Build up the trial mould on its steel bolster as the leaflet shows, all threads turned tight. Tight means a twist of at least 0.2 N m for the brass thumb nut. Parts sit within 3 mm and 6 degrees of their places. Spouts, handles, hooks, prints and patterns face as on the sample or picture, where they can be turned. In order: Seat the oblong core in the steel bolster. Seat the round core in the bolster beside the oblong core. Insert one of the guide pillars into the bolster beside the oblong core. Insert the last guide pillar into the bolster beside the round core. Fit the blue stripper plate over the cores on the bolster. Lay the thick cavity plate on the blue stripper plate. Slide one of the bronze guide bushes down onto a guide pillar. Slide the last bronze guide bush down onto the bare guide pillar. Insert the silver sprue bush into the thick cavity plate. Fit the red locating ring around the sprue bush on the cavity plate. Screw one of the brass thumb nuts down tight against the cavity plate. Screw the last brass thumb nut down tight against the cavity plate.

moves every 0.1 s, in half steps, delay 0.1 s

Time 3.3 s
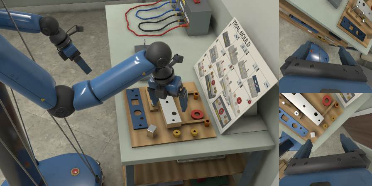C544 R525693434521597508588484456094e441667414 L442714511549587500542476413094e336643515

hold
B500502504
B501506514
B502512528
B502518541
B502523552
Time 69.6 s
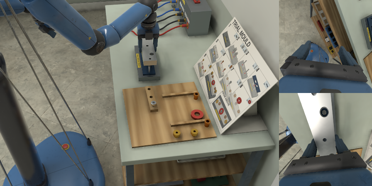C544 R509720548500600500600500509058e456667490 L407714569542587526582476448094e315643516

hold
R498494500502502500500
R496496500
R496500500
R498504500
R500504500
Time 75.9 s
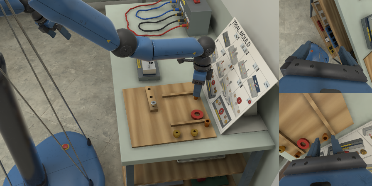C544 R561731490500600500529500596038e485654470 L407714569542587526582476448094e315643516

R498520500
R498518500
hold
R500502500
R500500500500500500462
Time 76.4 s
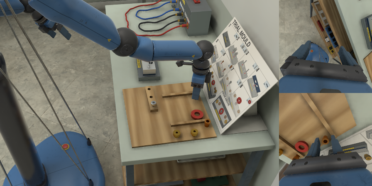C544 R560735490500600500529500596038e486653470 L407714569542587526582476448094e315643516

R500498500
hold
hold
hold
hold
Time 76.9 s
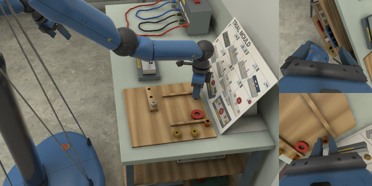C544 R560735490500600500529500596022e486653470 L407714569542587526582476448094e315643516

hold
hold
R500488500500498500500
R498474504500496500500
R488464519500484500500
R474460537500468500500
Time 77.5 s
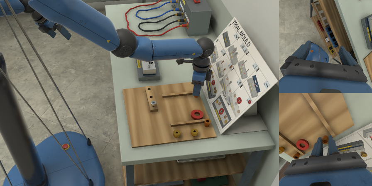C544 R559730492500600500523500597022e484656471 L407714569542587526582476448094e315643516

R466460554500454500500
R458466566500446502500
R456472569500442502500
R456478568500442500500
R456482568500442500500
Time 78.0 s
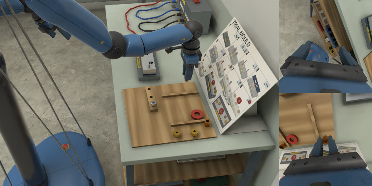C544 R548722509500600500473501596022e475661477 L407714569542587526582476449094e315643516

R458484568502442500500
R458486566502442502500
R456486566500442502500
R456486568500442500500
R456490568500442500500
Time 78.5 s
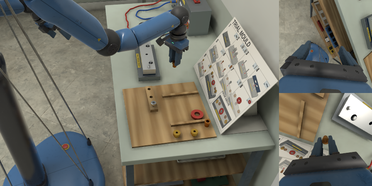C544 R536718527500600500426500567022e469662484 L407714569542587526582476448094e315643516

R458492568500442500500
R458490568500442500500
R456492568502442500500
R456494568502442500500
R458494568500442500500
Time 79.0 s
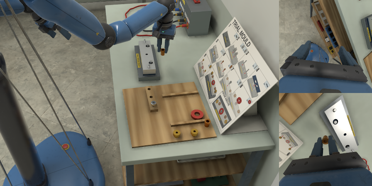C544 R525716544500600500403500523022e466661491 L407714569542587526582476448094e315643516

R458496570500442500500
R456498568500442500500
R458500566500444500500
R463504558502450500500
R471508547502460500500
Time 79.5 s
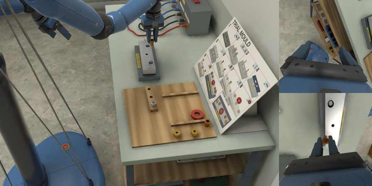C544 R514715563500600500405500468022e463657501 L407714569542587526582476448094e315643516

R481512526500476500500
R493512511500490500500
R500508504
R500504500
hold
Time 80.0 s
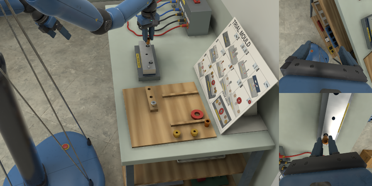C544 R511718568500600500411500454022e462654505 L407714569542587526582476448094e315643516

hold
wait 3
R500500500
R500504500
R500506500
R500506500
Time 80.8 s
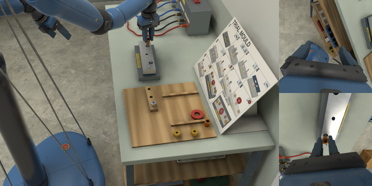C544 R510719568500600500411500454022e462654505 L407714569542587526582476448094e315643516

R500506500
R500506500
R500508500
R500508500
R500508500
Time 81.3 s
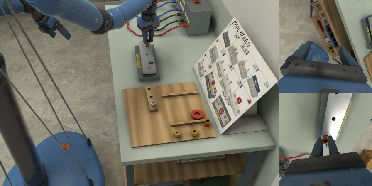C544 R510721568500600500411500454022e462654505 L407714569542587526582476448094e315643516

R500508500
R500508500
R500508500
R500508500
R500506500
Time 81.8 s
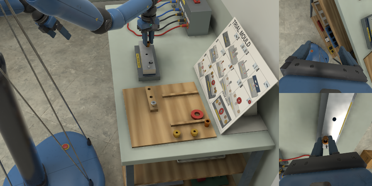C544 R510724568500600500411500454022e462654505 L407714569542587526582476448094e315643516

R500502500500508500500
R500500500500524500500
R500500500500534500500
R498500500500538500500
R498502500500536500500
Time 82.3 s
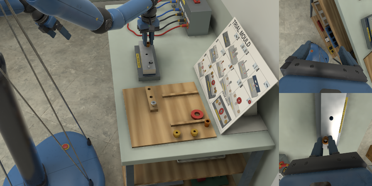C544 R510724568500600500404500472022e462654505 L407714569542587526582476448094e315643516

R500502500500530500500
R500502500500522500500
R500504500500516500500
R500506500500510500500
R500504500500506500500
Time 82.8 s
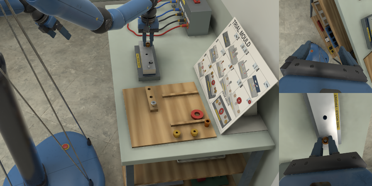C544 R510726568500600500400500495022e462654505 L407714569542587526582476448094e315643516

R500502500500504500500
hold
R500500500
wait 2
R500488500
R500474500
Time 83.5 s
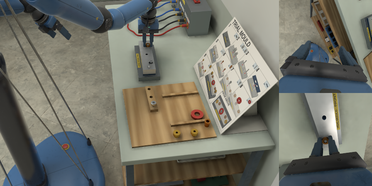C544 R510726568500600500400500497022e463653506 L407714569542587526582476448094e315643516

R500466500
R500464500500498500500
R500466500500484500500
R500466498500466500500
R500462498500456500500
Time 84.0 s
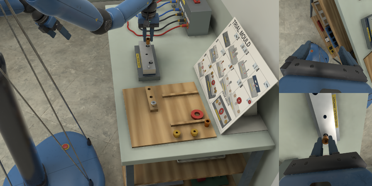C544 R510718568500600500400500492022e462654505 L407714569542587526582476448094e315643516

R500458500500452500500
R500466500500460500500
R500484500500472500500
R500516500500486502500
R500544500
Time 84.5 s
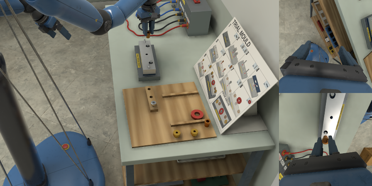C544 R510709568500600500410500456022e462655505 L407714569542587526582476448094e315643516

R500544500500500500500
R500530500
R498516500
R498506500
R500502500
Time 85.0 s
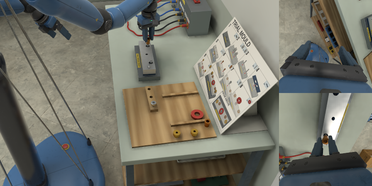C544 R510718568500600500411500454022e462654505 L407714569542587526582476448094e315643516

hold
hold
hold
hold
R498500498
R498504498
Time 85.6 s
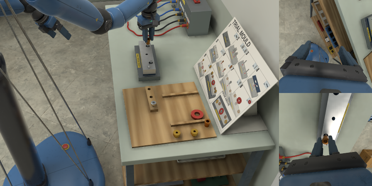C544 R510719568500600500411500454022e462654505 L407714569542587526582476448094e315643516

R500508500
R500508500
R500508500
R500510500
R500510500
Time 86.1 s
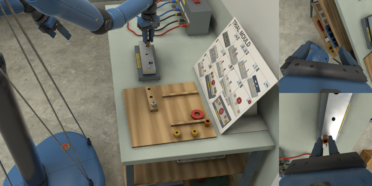C544 R510721568500600500411500454022e462654505 L407714569542587526582476448094e315643516

R500510500
R500510500
R500510500
R500510498
R500512498
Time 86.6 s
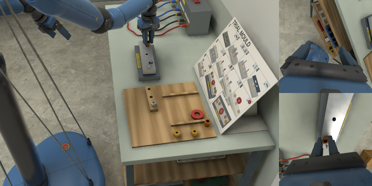C544 R510723568500600500411500454022e462654505 L407714569542587526582476448094e315643516

R500512498500508500500
R502500500500500500500
hold
hold
hold
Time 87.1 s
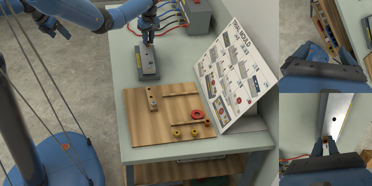C544 R511723568499600500411499454022e462654505 L407714569542587526582476448094e315643516

hold
hold
R502500500500500500512
hold
hold
hold
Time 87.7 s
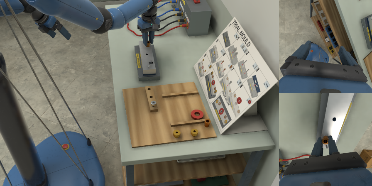C544 R511723568499600500411499454022e463654505 L407714569542587526582476448094e315643516

hold
hold
R500496500
R500488502
R498484502
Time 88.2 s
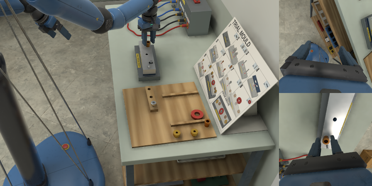C544 R511723568500600500411500454034e463654505 L407714569542587526582476448094e315643516

R498488502
hold
hold
R500500500500500500481
hold
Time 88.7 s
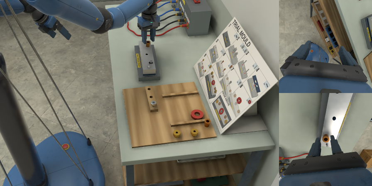C544 R511721568500600500411500454034e462654505 L407714569542587526582476448094e315643516

hold
hold
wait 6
R502500500
hold
hold
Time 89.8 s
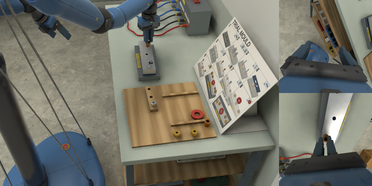C544 R511721569500600500411500454015e463653505 L407714569542587526582476448094e315643516

hold
R498506500
R498512498
R498514498498500500500
R498518498
R498524496
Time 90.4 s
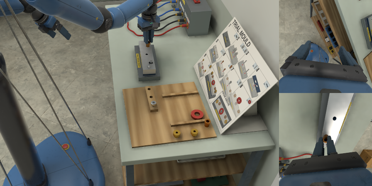C544 R511721569500600500411500454015e463653506 L407714569542587526582476448094e315642516

R498530496
R498534496
R498534496
R498532496
R497532494498500502500
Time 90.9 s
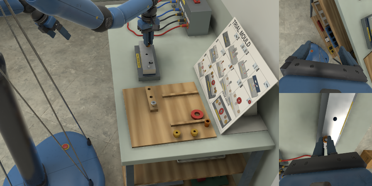C544 R511725569500600500411500454015e463652506 L407714569542587526582476448094e315643516

R497534494
R495538491
hold
hold
R497530494
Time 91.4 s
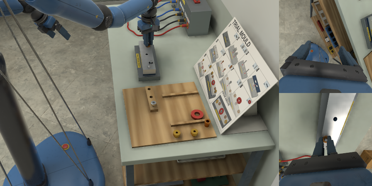C544 R511725568500600500411500454015e464651507 L406714569542587526582476448094e315643516

R498520496
R500512498500500500500
R500504500
hold
hold
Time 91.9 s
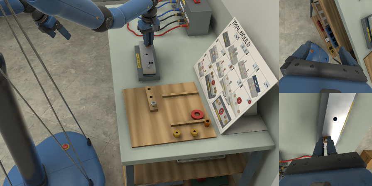C544 R511725569500600500411500454015e463653506 L407714569542587526582476448094e315643516

hold
R502494498
R505484494504500498500
R514480481513506491500
R522482464522512482500
R535484444529518477500
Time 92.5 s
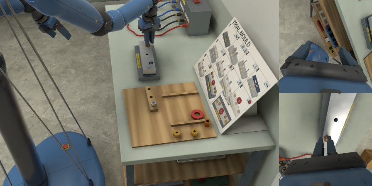C544 R512722567503600504410504456015e461657502 L407714569542587526582476449094e315643516

R545486427531524473500
R552492411531528473500
R557496402527532475523
R560500396520534480500
R558502392515534488500
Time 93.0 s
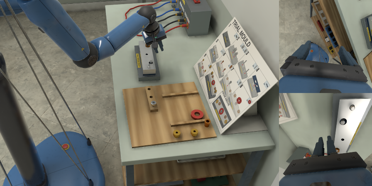C544 R525719546529592527408534483015e449674477 L407714569542587526582476448094e315643516

R559504390511534493500
R557506390509536495500
R555508389506536499500
R553510387504536500500
R555510387502536502500
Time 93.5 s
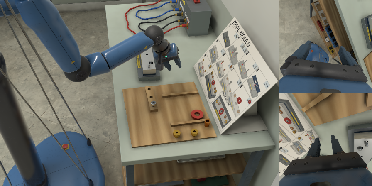C544 R541720516544587524410540517038e444678465 L407714569542587526582476448094e315643516

R553510387502534504500
R553510389501534508500
R551514389501536512500
R549516389498534520500
R545516390497532528500
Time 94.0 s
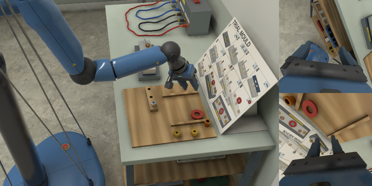C544 R556724482542590510420533550038e455675459 L407714569542587526582476448094e315643516

R542516396498532534500
R537518406498528540500
R527514423498522540500
R519510440498518536500
R510510461499512526500
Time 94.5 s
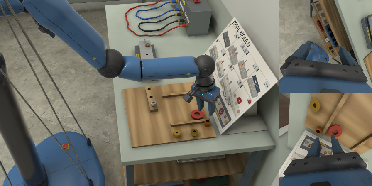C544 R566729456511599501428507569038e483658454 L407714569542587526582476448094e315643516

R504508480498506516500
R499506492499502508500
hold
hold
hold
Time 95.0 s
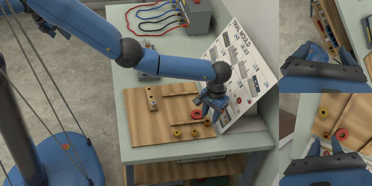C544 R567730452500600500431500572038e490652453 L407714569542587526582476448094e315643516

R500502500
hold
hold
hold
R500484500
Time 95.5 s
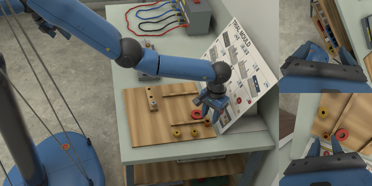C544 R567730452500600500431500572038e490652453 L407714569542587526582476448094e315643516

R500464500
R500440500
R498426500
R500438500
R500462500
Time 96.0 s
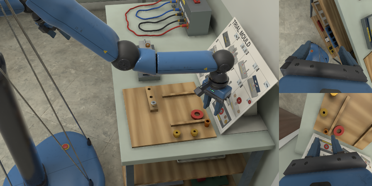C544 R568717452501600500431500572038e487654453 L407714569542587526582476448094e315643516

R500480500
R500492500
R500498500
hold
hold
hold
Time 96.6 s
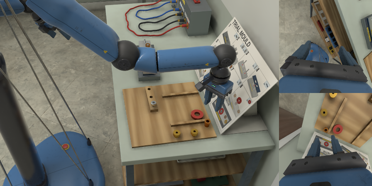C544 R568713452500600500431500572038e487654453 L407714569542587526582476448094e315643516

hold
R498512500
R498524500500502500500
R496538500
R496544500
R496550498
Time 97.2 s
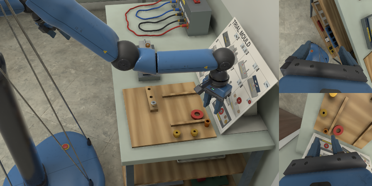C544 R567718452500600500431500573038e487654453 L407714569542587526582476448094e315643516

R496548498
R496548498
R496546500
R498538500
R500526500
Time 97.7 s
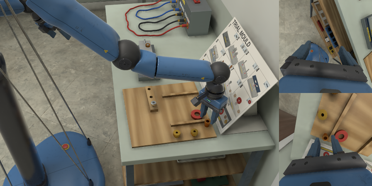C544 R566731452500600500431500573038e488653453 L407714569542587526582476448094e315643516

R502512500
R500504500
hold
R498500500500502500462
hold
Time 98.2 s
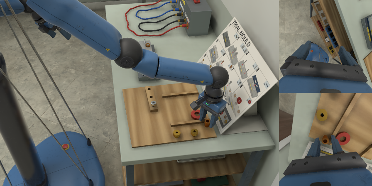C544 R566735452500600500431500573038e490652453 L407714569542587526582476448094e315643516

hold
R500498500
hold
hold
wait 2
R500488500
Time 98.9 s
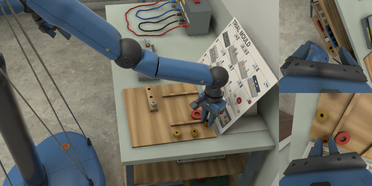C544 R566735452500600500432500573022e490652453 L407714569542587526582476448094e315643516

R500474502500498500500
R495464509500496500500
R488458521500494500500
R471460545500486500500
R456464571500478500500
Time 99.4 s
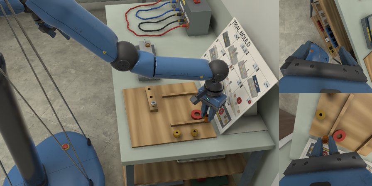C544 R564727455500600500429500570022e483658455 L407714569542587526582476448094e315643516

R444470588500472502500
R439472598500470502500
R438478602500468502500
R436482601500466500500
R436484601502464500500
